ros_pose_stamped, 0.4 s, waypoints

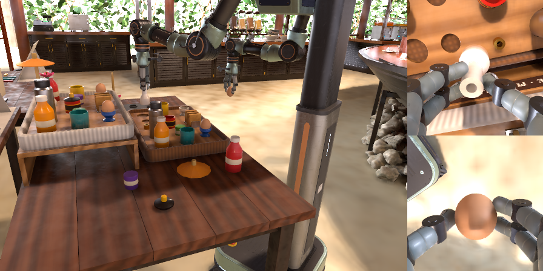R 441 -240 886, 0 0 -100, 87 -49 0, 35, tips 0 -27 145, 12 25 147, -12 26 147. L 544 276 969, -1 0 -100, -70 71 1, 13, tips 0 15 145, 12 -15 146, -12 -15 147. Base. Camera -446 1120 1259, 57 -73 -37, -78 -62 3
right_pose: {position: {x: 0.4408, y: -0.2398, z: 0.8856}, orientation: {x: -0.864, y: -0.503, z: -0.002, w: 0.000}}
right_gripper: {position: 0.0348}
right_thumb: {thumb_x: 0.0000, thumb_y: -0.0266, thumb_z: 0.1447}
right_index: {index_x: 0.0115, index_y: 0.0251, index_z: 0.1467}
right_middle: {middle_x: -0.0115, middle_y: 0.0256, middle_z: 0.1466}
left_pose: {position: {x: 0.5443, y: 0.2758, z: 0.9688}, orientation: {x: 0.381, y: -0.924, z: -0.003, w: 0.003}}
left_gripper: {position: 0.0125}
left_thumb: {thumb_x: 0.0000, thumb_y: 0.0147, thumb_z: 0.1450}
left_index: {index_x: 0.0115, index_y: -0.0148, index_z: 0.1465}
left_middle: {middle_x: -0.0115, middle_y: -0.0151, middle_z: 0.1465}
base: {forward: 0.0000, left: 0.0000, turn_left: 0.000}

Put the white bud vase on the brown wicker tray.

right_pose: {position: {x: 0.4408, y: -0.2400, z: 0.8858}, orientation: {x: -0.864, y: -0.503, z: -0.003, w: 0.001}}
right_gripper: {position: 0.0202}
right_thumb: {thumb_x: 0.0000, thumb_y: -0.0204, thumb_z: 0.1428}
right_index: {index_x: 0.0115, index_y: 0.0203, index_z: 0.1458}
right_middle: {middle_x: -0.0115, middle_y: 0.0208, middle_z: 0.1457}
left_pose: {position: {x: 0.5804, y: 0.2380, z: 0.8984}, orientation: {x: 0.382, y: -0.924, z: -0.001, w: -0.002}}
left_gripper: {position: 0.0000}
left_thumb: {thumb_x: 0.0000, thumb_y: 0.0108, thumb_z: 0.1441}
left_index: {index_x: 0.0115, index_y: -0.0115, index_z: 0.1453}
left_middle: {middle_x: -0.0115, middle_y: -0.0114, middle_z: 0.1454}
